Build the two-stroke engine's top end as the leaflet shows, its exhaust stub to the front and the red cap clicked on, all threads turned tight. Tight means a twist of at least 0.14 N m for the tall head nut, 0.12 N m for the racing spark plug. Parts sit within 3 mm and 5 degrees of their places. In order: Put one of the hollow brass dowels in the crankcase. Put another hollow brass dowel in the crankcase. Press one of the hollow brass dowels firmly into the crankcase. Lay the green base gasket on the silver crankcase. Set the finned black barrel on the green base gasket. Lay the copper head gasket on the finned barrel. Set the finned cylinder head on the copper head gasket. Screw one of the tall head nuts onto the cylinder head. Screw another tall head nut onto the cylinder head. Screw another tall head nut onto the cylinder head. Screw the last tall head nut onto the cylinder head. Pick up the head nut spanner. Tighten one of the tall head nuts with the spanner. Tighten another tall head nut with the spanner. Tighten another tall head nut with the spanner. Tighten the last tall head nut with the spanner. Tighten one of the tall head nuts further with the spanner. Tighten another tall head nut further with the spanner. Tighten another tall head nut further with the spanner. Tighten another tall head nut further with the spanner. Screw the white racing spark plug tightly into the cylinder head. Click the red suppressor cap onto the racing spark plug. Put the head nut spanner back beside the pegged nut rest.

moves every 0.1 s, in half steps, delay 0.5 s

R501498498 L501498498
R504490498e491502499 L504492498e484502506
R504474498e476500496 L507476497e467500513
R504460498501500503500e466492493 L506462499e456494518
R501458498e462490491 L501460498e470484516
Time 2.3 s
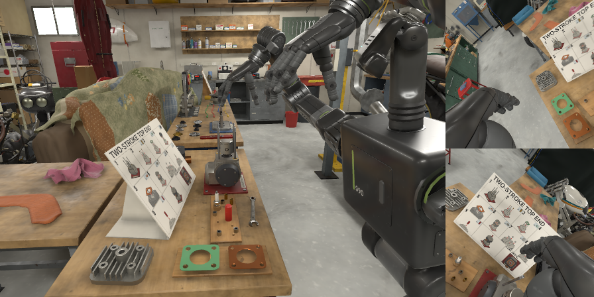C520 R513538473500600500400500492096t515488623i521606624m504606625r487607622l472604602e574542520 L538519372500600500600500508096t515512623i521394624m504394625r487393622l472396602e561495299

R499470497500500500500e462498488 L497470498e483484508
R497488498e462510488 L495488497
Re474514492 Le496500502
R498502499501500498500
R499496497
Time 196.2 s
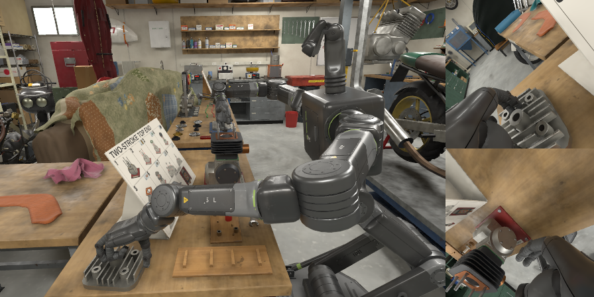C520 R499570547523500403498600500066t515506624i524587625m506588626r490540566l479539559e568544603 L441616378483599502598517492086t515503624i523403625m506403625r490460566l478461559e543554344

Lt500499500i501500500m500505500
Lt500489501i500505501
Lt501469497i499515500m500513498r500500497l500500498
Lt503451489i498524498m500523495l501500497
Lt504447485i498526497m500525494r500500497
Lt504447485i498528497m500527494r500500497l501499497
hold
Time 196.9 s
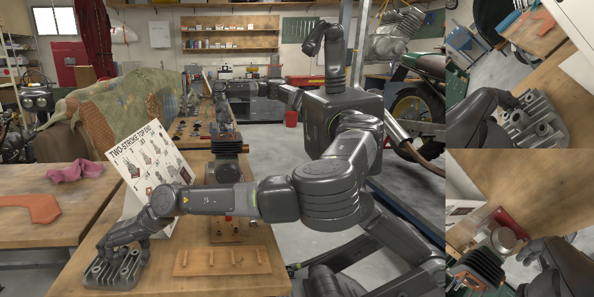C520 R499570547523500403498600500066t515506624i524587625m506588626r490540566l479539559e568544603 L441616378483599502598517492072t515497624i524409625m506410625r490460566l478461559e543554344

Lr499500497l500500498
Lr499500497l500500498
hold
Li496528496r500499497l500499498
L501494498
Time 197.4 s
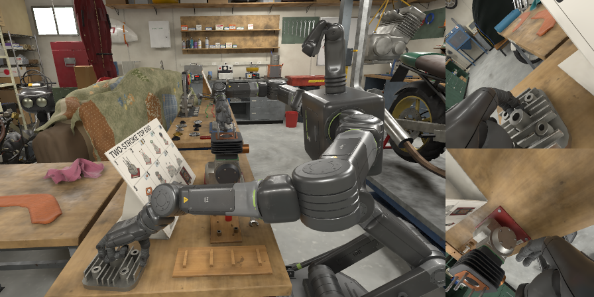C520 R500570547523500403498600500066t515506624i524587625m506588626r490540566l479539559e568544603 L441616378484599502598516492068t515493625i525411626m506411625r491460562l479460555e543554344

L501486498
L501478498t506448484r500499499l500499499
L500470500
L502468501
L503474499r500498499
L503484499
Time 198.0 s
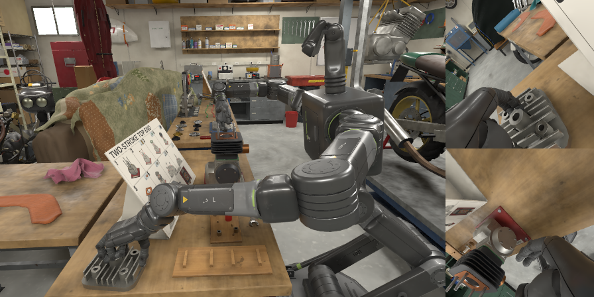C520 R499570547523500403498600500066t515506624i524587625m506588626r490540566l479539559e568544603 L441616378484599502598516492068t515493625i524411626m506411625r490459557l478459552e543554344

hold
hold
L519472504501502503500
L539450507501504503500
L563422511501508503500
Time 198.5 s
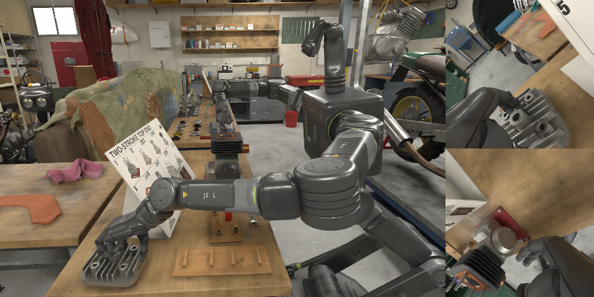C520 R499570546523500403498600500066t515506624i524587625m506588626r490540566l479539559e568544603 L441612378484599501598516492068t516494625i524412626m505411625r490458556l478458551e543553344

L578410517499512502500t503447484m501526494
L588406524500518500500e564474471
L592410532500524500500
L597416539500530500500
L599420546500536500500
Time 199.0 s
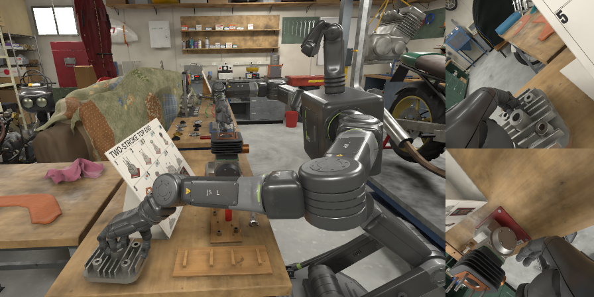C520 R499570546524500403498600500066t515506624i524587625m506588626r490540566l479539559e568544603 L444609378484599502598516491068t516494625i524412626m505411625r490457556l478458551e546552342

L600422552500538500500
L597422557500540500500
L589424568500542500500
L579426579500544500500
L568428592500546500500
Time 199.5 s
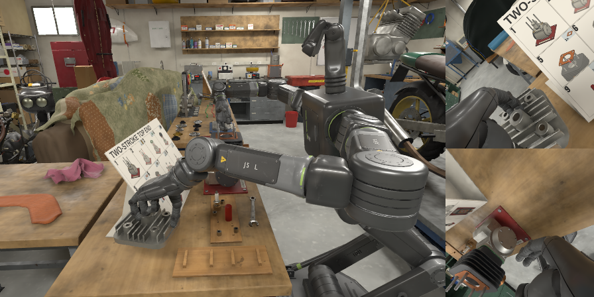C520 R499570546524500403498600500066t515506624i524587625m506588626r490540566l479539559e568544603 L463589384484599504596517476068t516494625i524412626m506411625r490457556l478458551e562547335

L559432601500546500500
L545438611501546498500e442464521
L537440615501544498500e428458531
L530442620502544501500e421452538
L528446619502544501500e415458546
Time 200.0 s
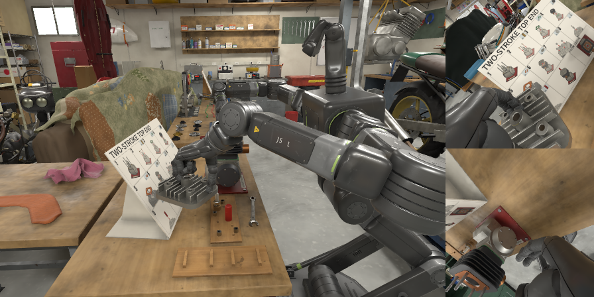C520 R500570546524500403498600500066t515506624i524587625m506588626r490540566l479539559e568543603 L485573398486599508583516447068t516494625i524412626m506411625r490457556l478458551e570546333

L526444617502544501500e414456555
L527446620502542501500e413456564
L524456621502538501500e416454573
L520462620502536501500e420458578
L515472617502532501500e422468585
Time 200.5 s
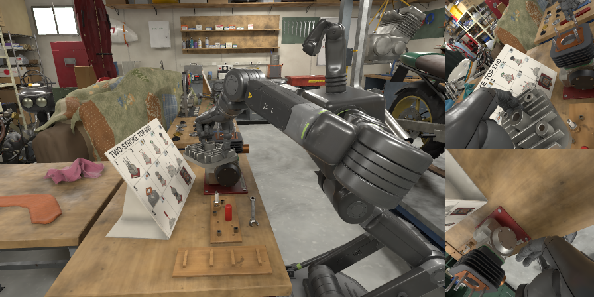C520 R499570546523500403498600500066t515506624i524587625m506588626r490540566l479539559e568544603 L495559424490599511559515420068t516494625i524412626m506411625r490457556l478458551e556538338

L511480614503528499500e426476590
L508492612503524499500e434480593
L504494612502520501500e442482591
L503498606502518501500e448488593
L502500596502516501500e457492587
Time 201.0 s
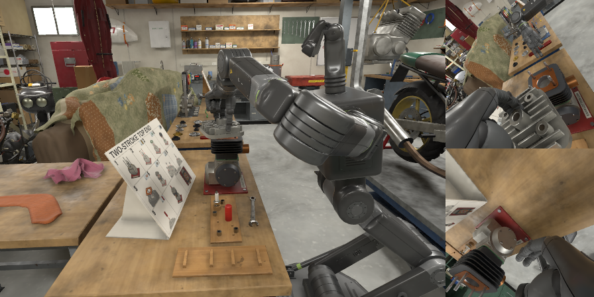C520 R499570547523500403498600500066t515506624i524587625m506588626r490540566l479539559e568544603 L501549453494599513529514406068t516494625i524412626m506411625r490457556l478458551e536527354

L502508572502512501500e470498565
L504514544e481506538
L503512517e491506516
L503502502503502499500e497504505
hold
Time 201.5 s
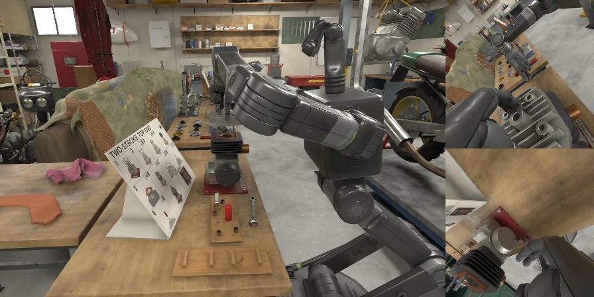C520 R499570547523500403498600500066t515506624i524587625m506588626r490540566l479539559e568544603 L502548480498599514510514401068t516494625i524412626m506411625r490457556l478458551e520522376

hold
hold
hold
L503506495504498498500
L503518492505498496500
